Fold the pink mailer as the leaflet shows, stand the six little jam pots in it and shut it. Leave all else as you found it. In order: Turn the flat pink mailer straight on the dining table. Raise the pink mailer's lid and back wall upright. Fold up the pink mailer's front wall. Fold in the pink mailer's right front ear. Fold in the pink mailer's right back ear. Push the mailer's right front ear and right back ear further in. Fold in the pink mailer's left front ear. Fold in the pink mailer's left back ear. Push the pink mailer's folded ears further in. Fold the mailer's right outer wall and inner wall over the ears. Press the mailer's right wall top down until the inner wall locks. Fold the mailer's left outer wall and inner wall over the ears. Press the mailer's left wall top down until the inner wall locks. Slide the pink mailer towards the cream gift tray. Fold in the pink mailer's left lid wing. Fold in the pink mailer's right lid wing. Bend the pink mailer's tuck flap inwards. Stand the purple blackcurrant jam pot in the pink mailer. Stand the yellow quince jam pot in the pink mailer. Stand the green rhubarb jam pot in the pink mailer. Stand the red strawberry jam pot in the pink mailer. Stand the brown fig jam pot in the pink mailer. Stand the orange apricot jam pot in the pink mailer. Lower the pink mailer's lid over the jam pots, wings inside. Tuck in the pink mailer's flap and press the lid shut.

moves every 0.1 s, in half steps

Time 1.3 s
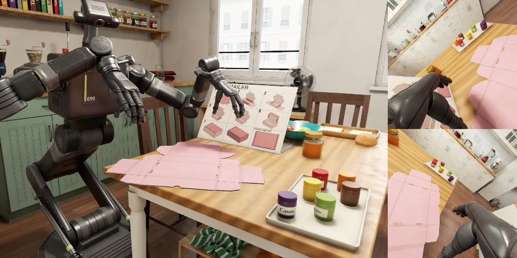C513 R451539462500600500578500438096t515488623i521606624m504606625r487607622l472604602e375524433 L535549540500600500422500562096t515512623i521394624m504394625r487393622l472396602e498553610

R498498501 L498498501
B502496500
B509487501
B518475502
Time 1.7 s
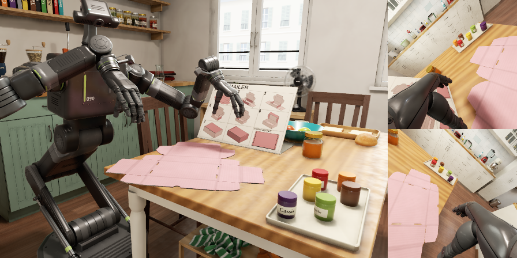C513 R451539460500600499579500438096t515488623i521606624m504606625r487607622l472604602e375524430 L535549538500600499421500562096t515512623i521394624m504394625r487393622l472396602e498553608

B526464502
B531455502
B534451503
B534451503
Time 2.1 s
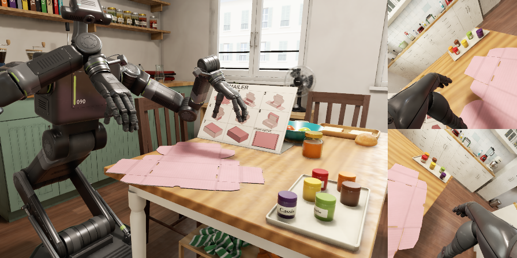C513 R451540436500600500579500439096t515488623i521606624m504606625r487607622l472604602e374524409 L534549514500600500421500562096t515512623i521394624m504394625r487393622l472396602e496553588

B532454503
B527461502
B520471502
B512483501
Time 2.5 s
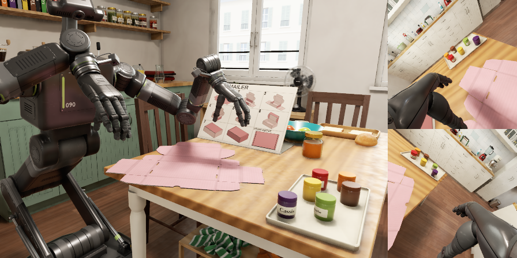C513 R450540417500600501579500439096t515488623i521606624m504606625r487607622l472604602e375524389 L533549497500600501421500561096t515512623i521394624m504394625r487393622l472396602e495553569

B505492502
B503492505
B507483511
L498498493 B512471517
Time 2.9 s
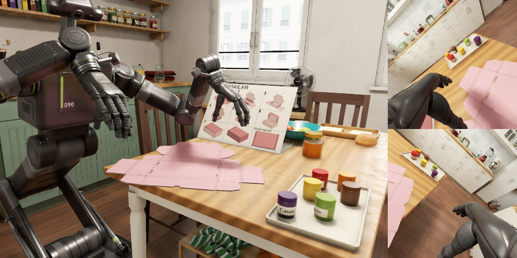C513 R451539416500600499581499441096t515488623i521606624m504606625r487607622l472604602e376523384 L532549497500600499419500559096t515512623i521394624m504394625r487393622l472396602e493553566

B516461522
B520452527
B523446531
B524442534
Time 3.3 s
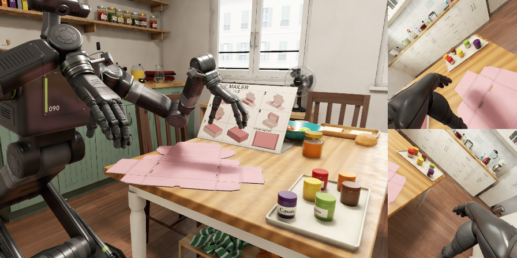C513 R454539399500600500585500447096t515488623i521606624m504606625r487607622l472604602e380524364 L528549486500600500415500553096t515512623i521394624m504394625r487393622l472396602e484553554

B526438537
B527437538
B528436538
B527437536
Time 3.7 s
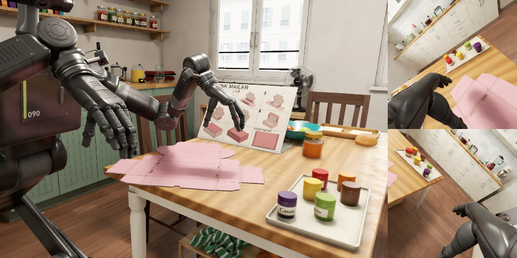C513 R460539380500600500590500457096t515488623i521606624m504606625r487607622l472604602e391524338 L524549475500600500410500543096t515512623i521394624m504394625r487393622l472396602e473553538

B524441533
B522447531
B519454528
B516463522
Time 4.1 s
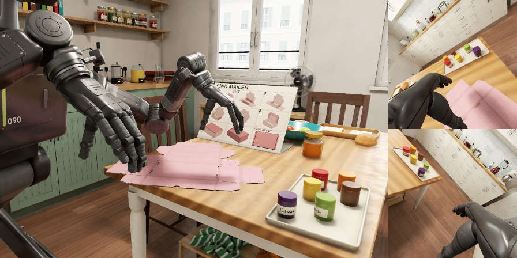C513 R466540365500600500594500465096t515488623i521606624m504606625r487607622l472604602e402524316 L522549465500600500406500535096t515512623i521394624m504394625r487393622l472396602e465553523

B511472516
B507482510
B503492505
B501497505
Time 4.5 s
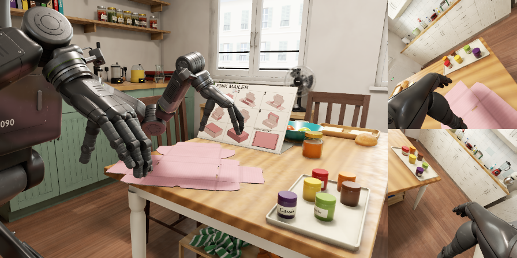C513 R468539361500600500595500468096t515488623i521606624m504606625r487607622l472604602e406523308 L521549462500600500405500533096t515512623i521394624m504394625r487393622l472396602e463553517

B502496511
B504491520
B506487529
B507483537
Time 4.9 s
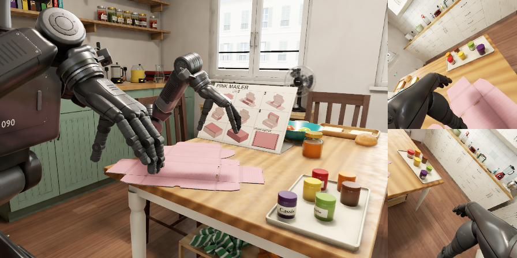C513 R473539364500600500597500474096t515488623i521606624m504606625r487607622l472604602e413524307 L520549468500600500404500526096t515512623i521394624m504394625r487393622l472396602e459553518

B508480544
B510477551
B512475558
B513472565
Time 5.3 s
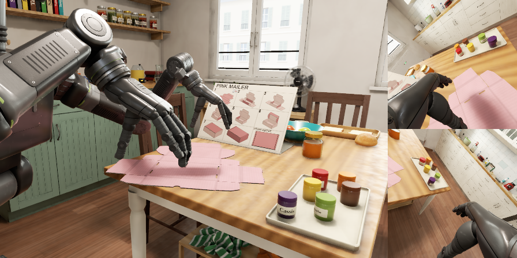C513 R484539370500600500599500489096t515488623i521606624m504606625r487607622l472604602e432524305 L514549481500600500401500511096t515512623i521394624m504394625r487393622l472396602e447553520

B514470570
B515467575
B516466578
B517464582
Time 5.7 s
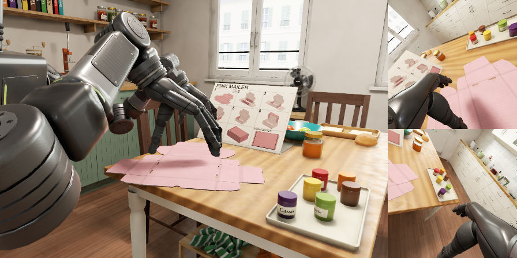C513 R498539382500600500599500511096t515488623i521606624m504606625r487607622l472604602e461524307 L502549496500600500401500489096t515512623i521394624m504394625r487393622l472396602e429553521

B518463584
B518462586
B518463586
B518463587
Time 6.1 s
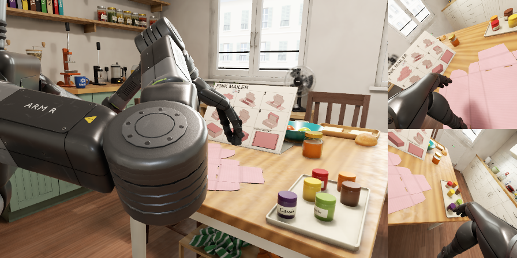C513 R510539399500600500594500535096t515488623i521606624m504606625r487607622l472604602e492524317 L486549511500600500406500465096t515512623i521394624m504394625r487393622l472396602e409553516

B518463585
B517463584
B517465580
B516467577
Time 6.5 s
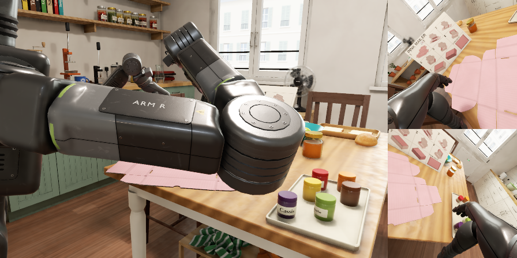C513 R517539417500600500582500557096t515488623i521606624m504606625r487607622l472604602e519524334 L467549520500600500417500444096t515512623i521394624m504394625r487393622l472396602e390553507

B515469572
B514470568
B512473562
B511476555
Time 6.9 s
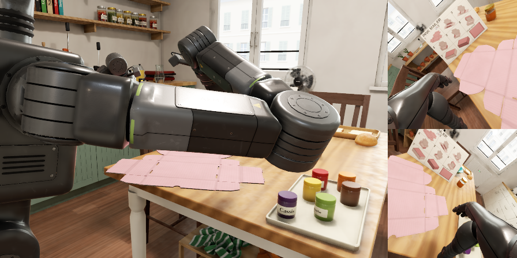C513 R519539433500600500570500571096t515488623i521606624m504606625r487607622l472604602e538524352 L451549525500600500430500429096t515512623i521394624m504394625r487393622l472396602e378553496

B509479548
B508482540
B506485533
B505489525
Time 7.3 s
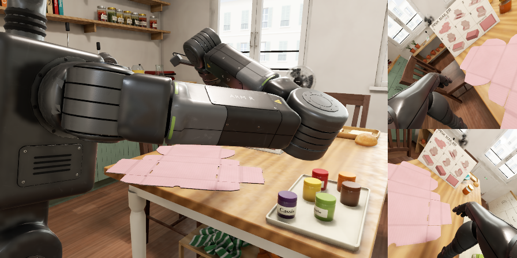C513 R519539442500600500562500579096t515488623i521606624m504606625r487607622l472604602e548524365 L441549526500600500438500421096t515512623i521394624m504394625r487393622l472396602e371553489

B503493516
B501497508
hold
hold
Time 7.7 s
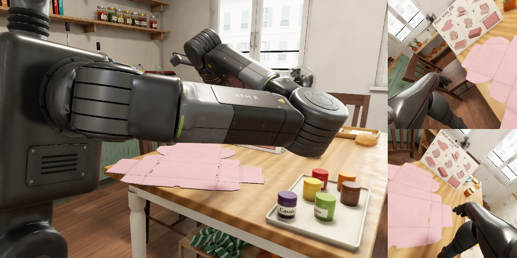C513 R518539444500600500560500580096t515488623i521606624m504606625r487607622l472604602e550524369 L439549526500600500440500420096t515512623i521394624m504394625r487393622l472396602e369553487

hold
hold
hold
R499498498
R494502498501500504500
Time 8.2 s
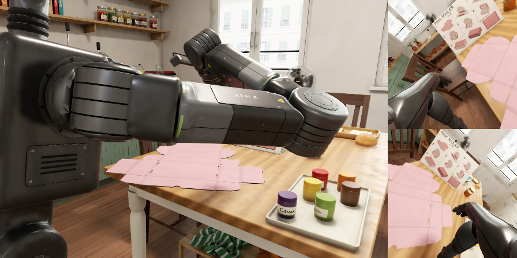C513 R519539444500600500560500580096t515488623i521606624m504606625r487607622l472604602e550524369 L439549526500600500440500420096t515512623i521394624m504394625r487393622l472396602e369553487

R490510497500498508500
R484518497499498516500e501508488
R478524496498498522500e503508484
R473528494498498529500e504512480
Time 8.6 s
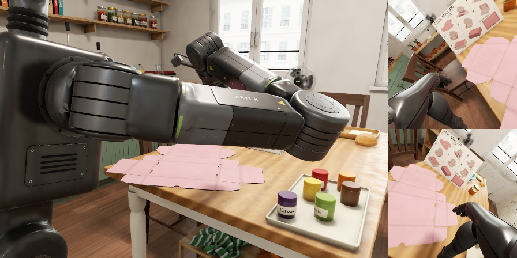C513 R515543444491600499559506581096t515488623i521606624m504606625r487607622l472604602e550525367 L439549526500600500440500420096t515512623i521394624m504394625r487393622l472396602e369552487

R467534492498498535500e503520476
R459536492498500541500e502522471
R451534490498502549500e501522467
R445532488496504557500e503522461
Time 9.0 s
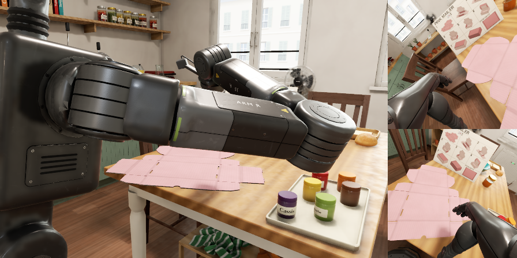C513 R507549443465594498555522581096t515488623i521606624m504606625r487607622l472604602e551529362 L439549526500600500440500420096t515512623i521394624m504394625r487393622l472396602e369552487

R442528485496508563500e502524459
R439520486494514571500e498526456
R439508486492520577500e497526453
R444494492490526583500e498520451
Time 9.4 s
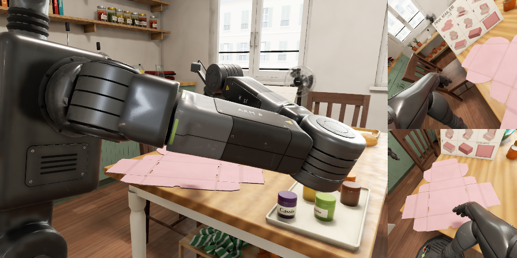C513 R494553441427568499544549575096t515488623i521606624m504606625r487607622l472604602e550533354 L439549526500600500440500420096t515512623i521394624m504394625r487393622l472396602e369552487

R452480499489532588500e496520451
R466466509488538592500e495518453
R484452520484542595500e494516457
R503442532481546599500e496512465
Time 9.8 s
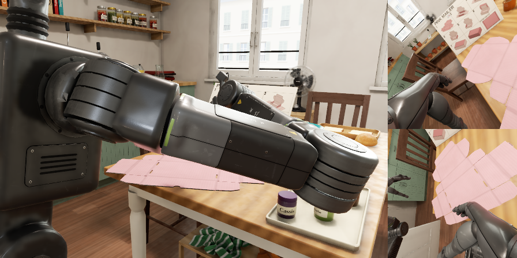C513 R485546443403515517523575562096t515488623i521606624m504606625r487607622l472604602e550537345 L439549526500600500440500420096t515512623i521394624m504394625r487393622l472396602e369553487

R524432545478550602500e495510476
R544430557475550601500e498508487
R561428568472548602500e499504502
R577430577472546602500e500502515
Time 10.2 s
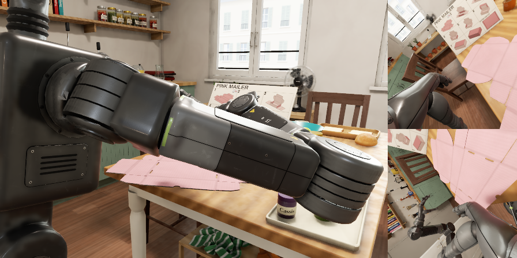C513 R494530454423459549484587547096t515488623i521606624m504606625r487607622l472604602e549538342 L439549526500600500440500420096t515512623i521394624m504394625r487393622l472396602e369553487

R590434585472546604500e500502527
R596442586470542602500e501500538
R596452586468538603500e503496547
R596462586468534603500e503492555
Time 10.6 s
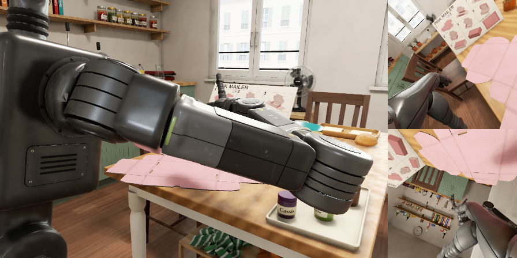C513 R514518472480437575440569542096t515488623i521606624m504606625r487607622l472604602e549538349 L439549526500600500440500420096t515512623i521394624m504394625r487393622l472396602e369553487

R592476585468530603500e502488559
R584490583466528603500
R577504579462528601500
R563518569461526599500
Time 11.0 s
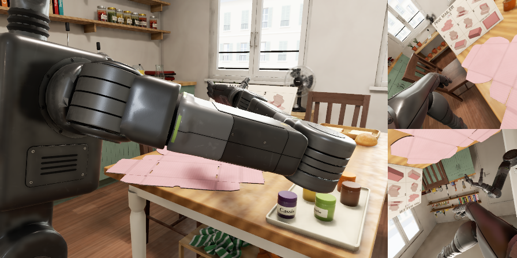C513 R534517489533461586415527545096t515488623i521606624m504606625r487607622l472604602e550535360 L439549526500600500440500420096t515512623i521394624m504394625r487393622l472396602e369553487

R552528563461524597500e493474558
R538538555460524594500
R526542547458524592500
R516546538456526591500
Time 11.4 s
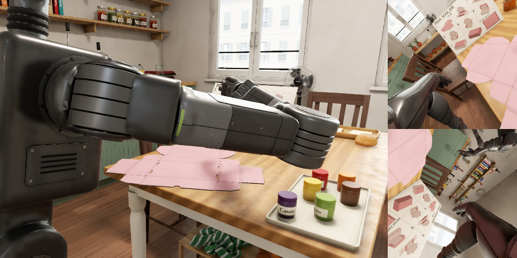C513 R543527501556514582420486558096t515488623i521606624m504606625r487607622l472604602e548529371 L439549526500600500440500420096t515512623i521394624m504394625r487393622l472396602e369552487

R509544528454530593500
R506542516451534590500
R504534501451538582500
R506526487453538568500
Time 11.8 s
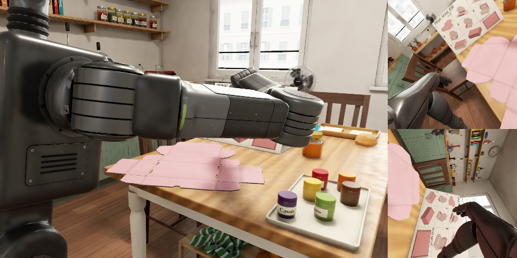C513 R545538504546569556450468580096t515488623i521606624m504606625r487607622l472604602e546523381 L439549526500600500440500420096t515512623i521394624m504394625r487393622l472396602e369552487

R509518476456536556500e485484537
R513512470459534546500e485490531
R515510465463534539500e488492528
R515504463466532532500e487492521
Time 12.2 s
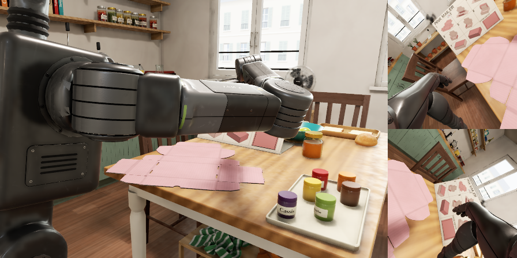C513 R546542498528593525481480596096t515488623i521606624m504606625r487607622l472604602e543520387 L439549526500600500440500420096t515512623i521394624m504394625r487393622l472396602e369553487

R514502460469530528500e490492520
R509500461472526525500e491494518
R507502460475524522500e492496514
R507500462475520520500e492496514
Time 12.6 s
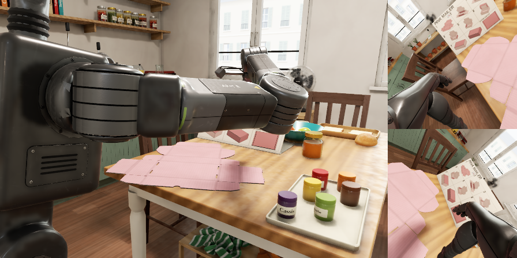C513 R548543490513599502501498600096t515488623i521606624m504606625r487607622l472604602e542519390 L439549526500600500440500420096t515512623i521394624m504394625r487393622l472396602e369553487

R506500466478518517500e492496512
R503500470481516515500e492498512
R499496475484514512500e493496510
R499496477487510509500e495498509
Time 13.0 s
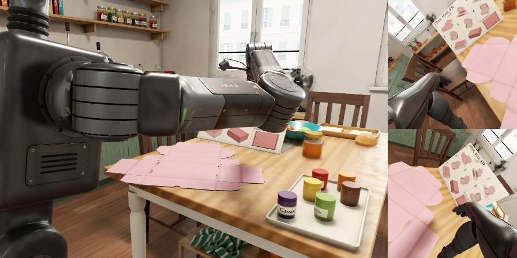C513 R548543483502599488512512599096t515488623i521606624m504606625r487607622l472604602e541518392 L439549526500600500440500420096t515512623i521394624m504394625r487393622l472396602e369552487

R499498481490508507500
R501498488
R500498494497504503500
R499496496
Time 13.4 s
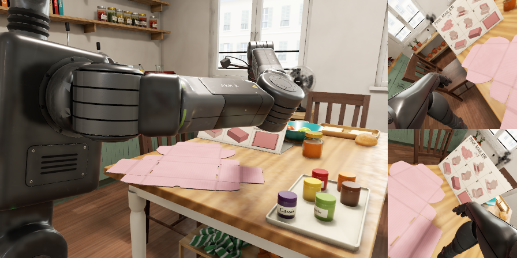C513 R548543481497599483515517597096t515488623i521606624m504606625r487607622l472604602e540518392 L439549526500600500440500420096t515512623i521394624m504394625r487393622l472396602e369553487

hold
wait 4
R499496496
hold
hold
